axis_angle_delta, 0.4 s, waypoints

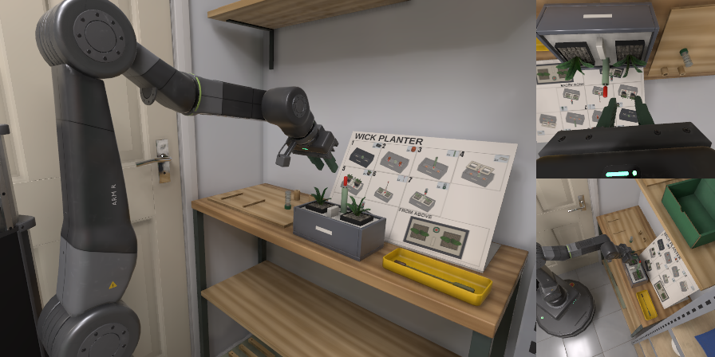R 400 455 195, 38 63 -68, -86 51 0, 32. Base. Camera 428 -360 357, -21 95 -24, 98 22 1

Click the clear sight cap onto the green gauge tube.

position: -7.0 7.0 -1.5; rotation: -0.02 0.04 1.00 9.1; gripper: 3.6
base: 0.1 0.0 0.0
